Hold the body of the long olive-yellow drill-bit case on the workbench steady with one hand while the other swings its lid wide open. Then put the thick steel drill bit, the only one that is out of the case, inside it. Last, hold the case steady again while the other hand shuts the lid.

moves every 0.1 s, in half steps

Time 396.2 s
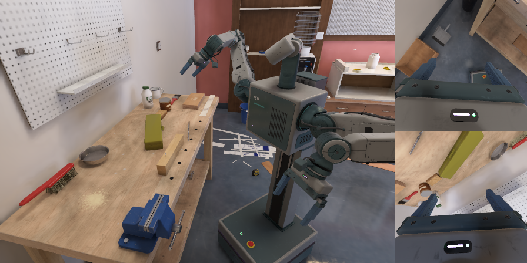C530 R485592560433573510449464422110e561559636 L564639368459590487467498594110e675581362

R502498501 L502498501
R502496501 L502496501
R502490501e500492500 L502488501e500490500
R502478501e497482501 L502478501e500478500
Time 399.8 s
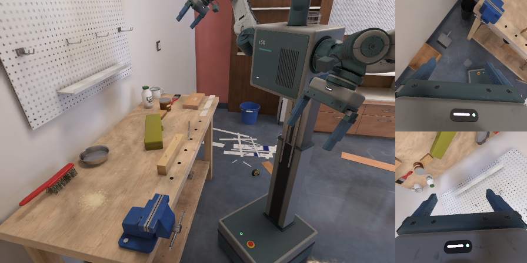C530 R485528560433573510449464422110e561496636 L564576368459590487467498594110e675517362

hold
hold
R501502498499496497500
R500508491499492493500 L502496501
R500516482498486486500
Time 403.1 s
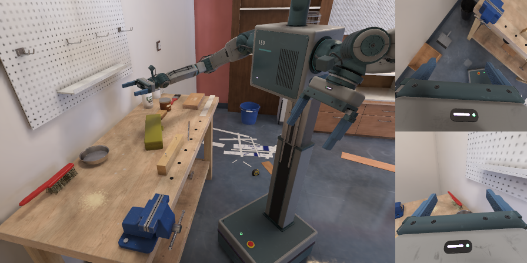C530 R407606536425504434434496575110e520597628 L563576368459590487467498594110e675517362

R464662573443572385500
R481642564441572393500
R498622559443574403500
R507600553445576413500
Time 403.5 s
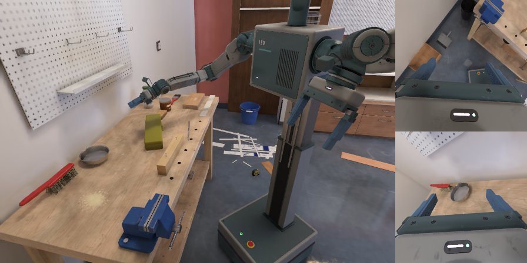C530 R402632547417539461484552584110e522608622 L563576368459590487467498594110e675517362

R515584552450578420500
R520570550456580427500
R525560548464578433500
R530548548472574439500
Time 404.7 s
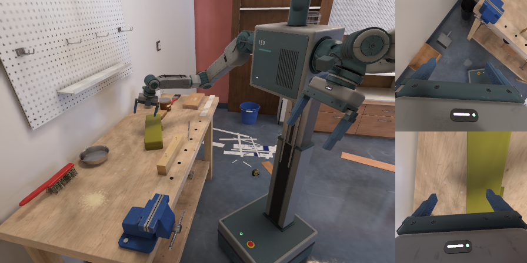C530 R417653568469595510594528521110e512615608 L563576368459590487467498594110e676517362

R539490520509510469500
R534488517508508470500
R531488513506504474500
R526488511504504478500
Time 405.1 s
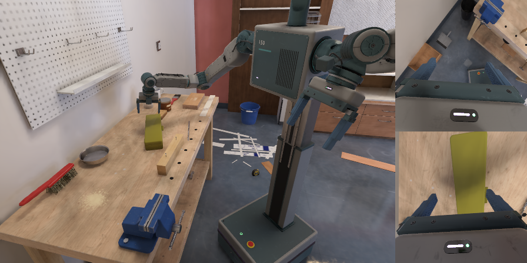C530 R423652571487598515598510517110e508615605 L563576368459590487467498594110e676517362

R523488507504502482500
R520490505503502486500
R513492504
R509494504
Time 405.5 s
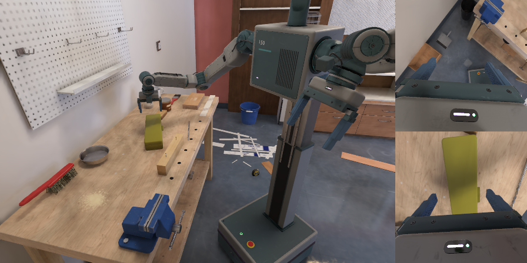C530 R426650572496598517599501516110e507614604 L563576368459590487467498594110e676517362

R505496503501500498500
hold
R502498501
hold
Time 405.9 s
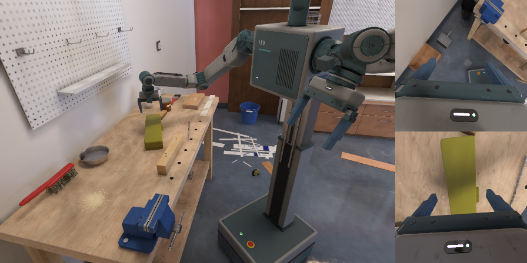C530 R427650572497598517599500516110e507614604 L563576368459590487467498594110e676517362

hold
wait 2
R504496502
R505494503
hold
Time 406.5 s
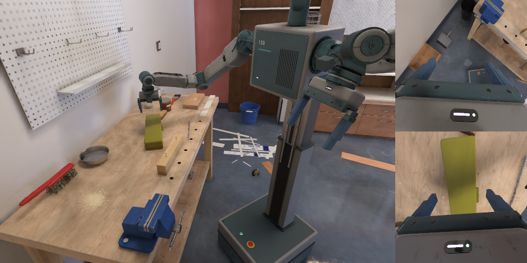C530 R427650572497598517599500516110e507614604 L563576368459590487467498594110e676517362

R504496502
hold
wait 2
L502500505504500502500
L497502510509498504500
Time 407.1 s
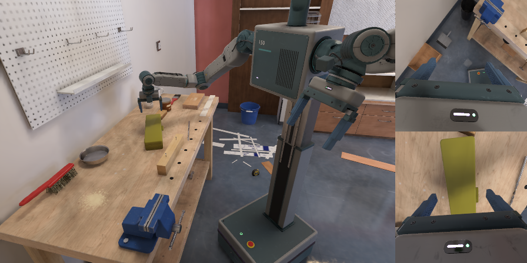C530 R427650572497598517599500516110e507614604 L563576368459590487467498594110e676518362

L492506521517496506500
L486510529524496510500
L479512539534494512500
L472510548543492517500
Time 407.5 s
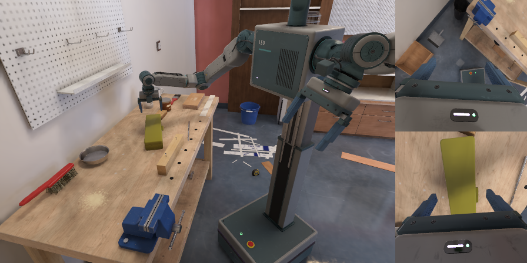C530 R427650572497598517599500516110e507614604 L561578372454589497465485593110e675522360

L466508555553488519500
L462504559561486521500
L457496564569484523500
L453488564577482525500
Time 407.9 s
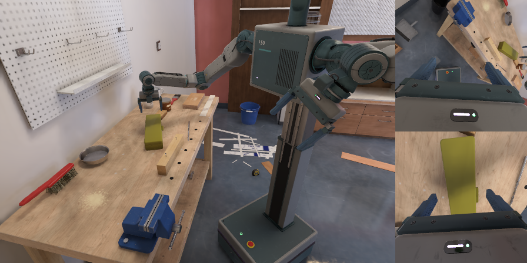C530 R427650572497598517599500516110e507614604 L554579382444580522462452579110e675532357

L449476562586478525500
L447466554594474526500
L447456540601470526500
L444448523609468523500
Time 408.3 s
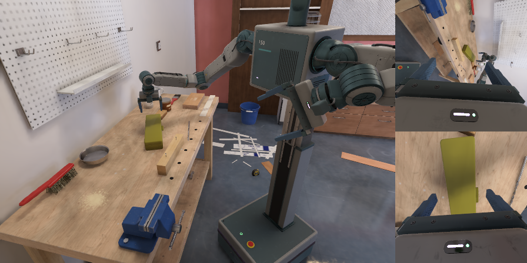C530 R427650572497598517599500516110e507614604 L545574391429552548464415538110e674550355

L447446503615464521500
L450446480623462518500
L453454455626460516500
L458470432631460511500
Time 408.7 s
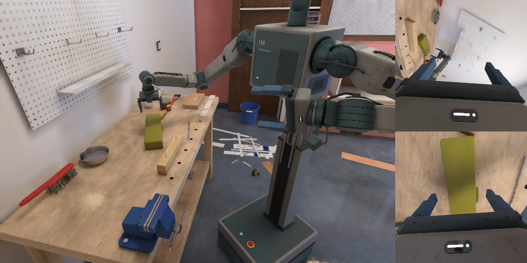C530 R427650572497598517599500516110e507614604 L536566389414507551473409467110e672573357

L462492410635460507500
L468520393640462502500
L475552383643462499500
L482588384647466497500
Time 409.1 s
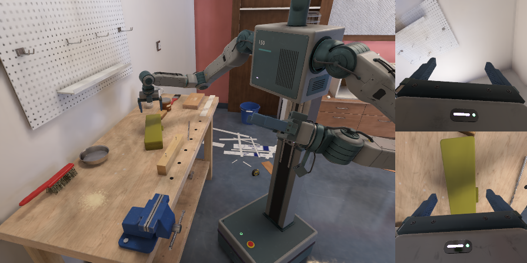C530 R427650572497598517599500516110e507614604 L529567373406474522489462408110e670599367

L486622393648468493500
L488654407650472490500
L489678428649476487500
L488698452648478486500
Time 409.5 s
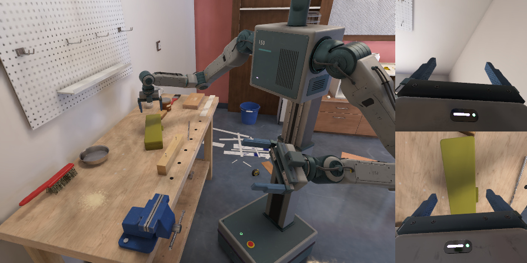C530 R427650572497598517599500516110e507614604 L526591356404478482506546411110e666622384

L484706479645482487500
L474708507642486488500
L464700536641492490500
L452686565639496490500
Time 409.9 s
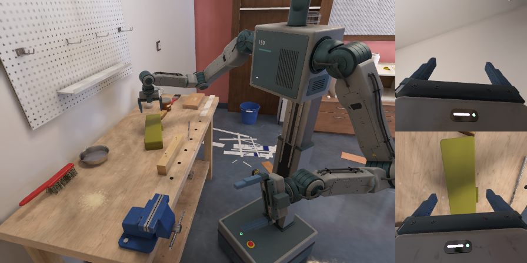C530 R427650572497598517599500516110e507614604 L522625354406507466516596475110e657638403

L444666591633502492500
L435642613626506493500
L431614631619512494500
L429588643614516496500
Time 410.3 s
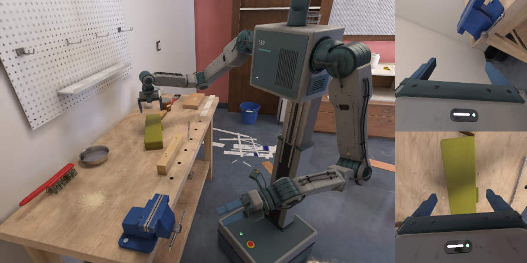C530 R427650572497598517599500516110e507614604 L511651371406531484520586547110e643648420

L430562651606520497500
L433538650597522499500
L440518644588522499500
L447502634578522501500
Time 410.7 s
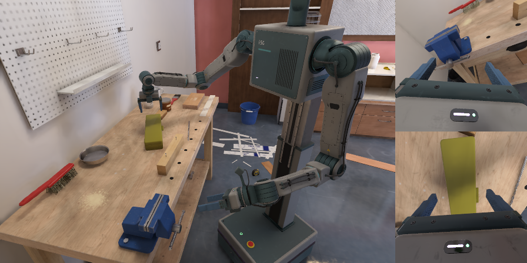C530 R427650572497598517599500516110e507614604 L499660396407533514529546584110e629652433

L455490623569522501500
L460482607559522502500
L468478591548520502500
L477478573538516503500
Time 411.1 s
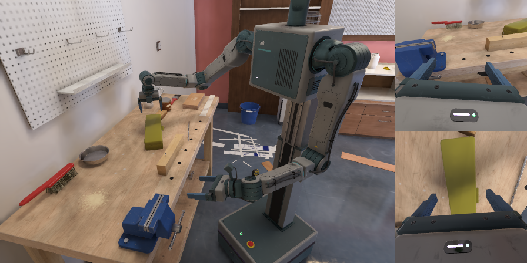C530 R427650572497598517599500516110e507614604 L492658416409523536539513591110e620652442

L483478556530514502500
L489482539521510502500
L496488522
hold
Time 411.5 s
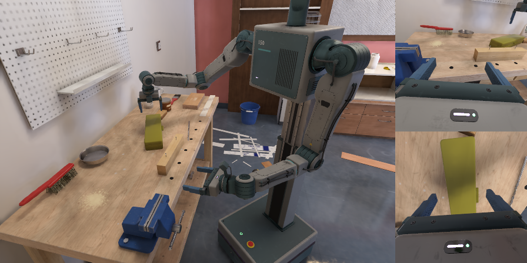C530 R427650572497598517599500516110e507614604 L489656424412516544545500589110e616652446

hold
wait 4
L505496498
hold
L505496498502500501500
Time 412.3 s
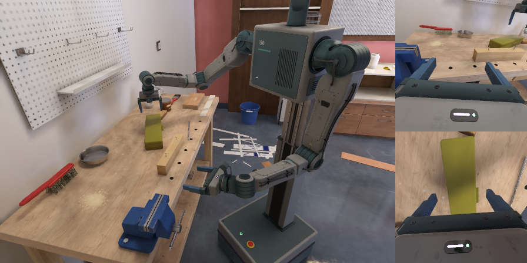C530 R427650572497598517599500516110e507614604 L489655424412516544545500589110e616652446

hold
hold
hold
R503514499 L503514499
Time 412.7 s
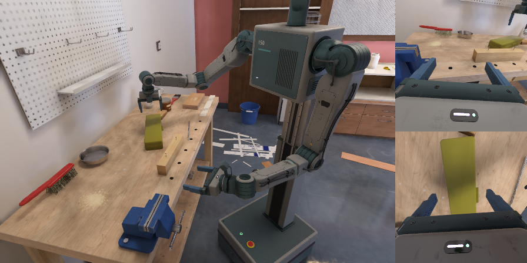C530 R427650572497598517599500516110e507614604 L489655424412516544545500589110e616652446

R503532499 L503532499
R503556499 L503556499
R503566499 L503568499
R503564499 L503566499
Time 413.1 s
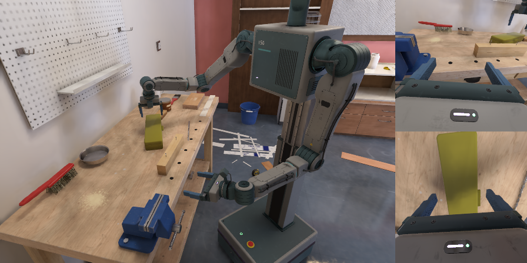C530 R427659572497598517599500516110e509617602 L489665424412515545545500589110e616652445

R503552499 L503552499
R503530499 L503530499
hold
hold
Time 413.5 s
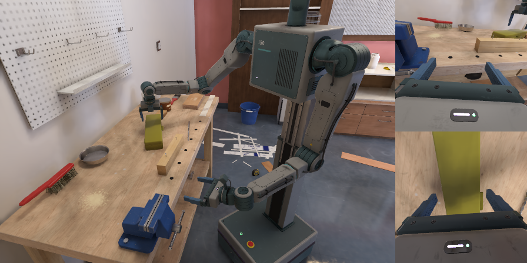C530 R427665572497598517599500516110e510620600 L489670424412515544545500589110e616652445

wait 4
R504496497
hold
hold
hold
R502510501
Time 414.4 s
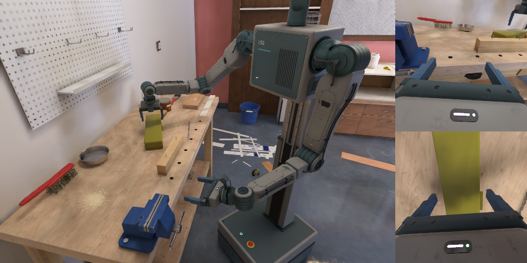C530 R427665572497598517599500516110e510620600 L489670424412516544545500589110e616652445

R501526503
R501546507
R502558510
R501564512
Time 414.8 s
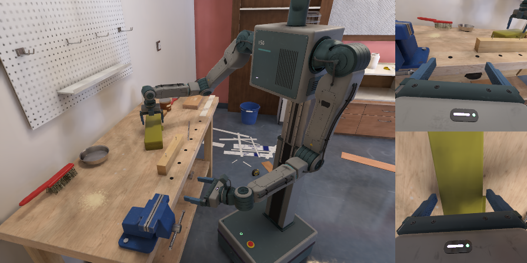C530 R426673573497598517599500516110e511622598 L489670424412516544545500589110e616652445

R502564510
R500554509
R501542507
R503524504
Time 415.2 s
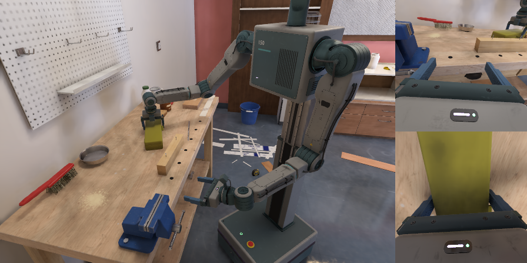C530 R426682575498598517599500516110e513625596 L489670424412516544545500589110e616652445

hold
hold
R502496501500500500470
hold
R503496499
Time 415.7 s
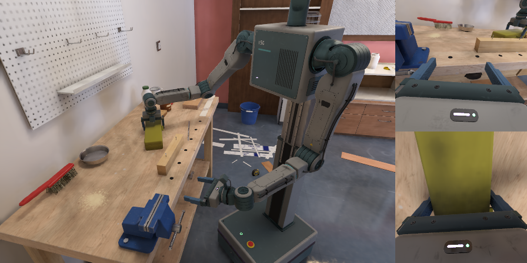C530 R426683575498598517599500516110e513625595 L489670424412516544545500589110e616652445

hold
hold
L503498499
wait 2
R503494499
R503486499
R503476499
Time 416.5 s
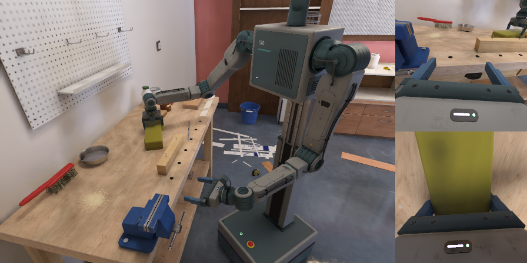C530 R426683575498598517599500516100e513625595 L489670424412516544545500589110e616652445

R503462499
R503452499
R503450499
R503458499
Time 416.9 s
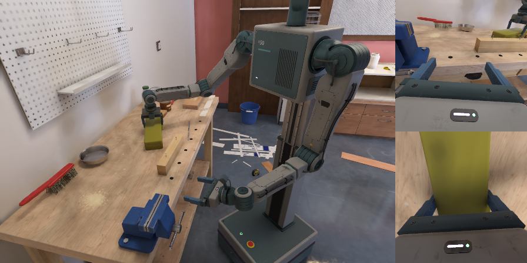C530 R426677575497598517599500516101e512623598 L489670424412516544545500589110e616652445

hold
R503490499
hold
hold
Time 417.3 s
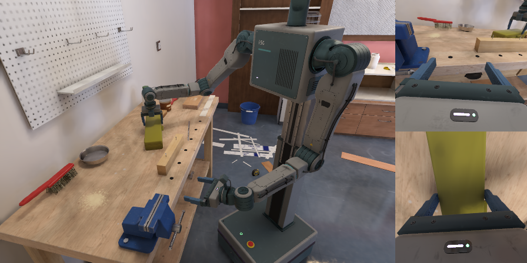C530 R426675575498598517599500516101e512622599 L489670424412516544545500589110e616652445

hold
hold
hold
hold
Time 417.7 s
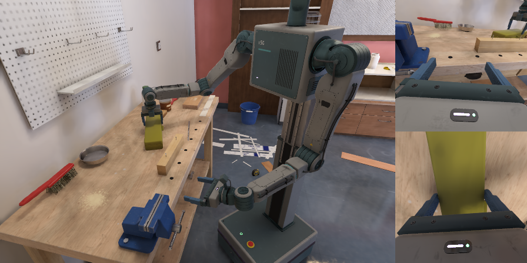C530 R426675575498598517599500516100e512622599 L489670424412516544545500589110e616652445

R503496499500500500510
hold
hold
hold
R502498501
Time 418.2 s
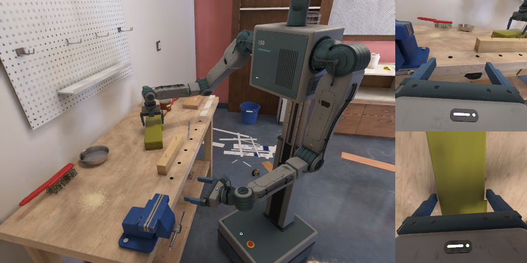C530 R426675575498598517599500516110e512622599 L489670424412516544545500589110e616652445

R502506501
R502518501
R503530499499502502500
R503538499
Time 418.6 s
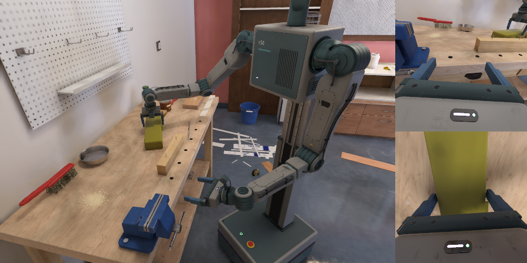C530 R426677575498599517599500516110e512623598 L489670424412516544545500589110e616652445

R502536501
R504528502
R504516500
hold
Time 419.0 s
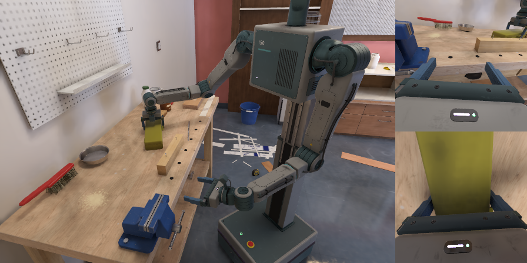C530 R426683575497599517599500515110e513625596 L489670424412516544545500589110e616652445

hold
R502496501500500500470
hold
hold
hold
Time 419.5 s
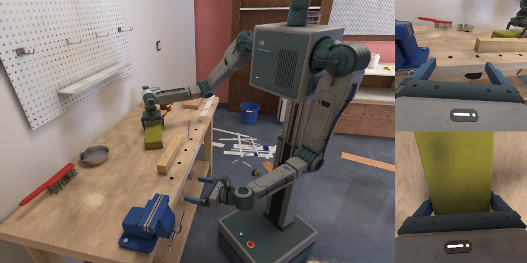C530 R426683575497599517599500515100e513625596 L489670424412516544545500589110e616652445

hold
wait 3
R503488499
R503476499
R503462499
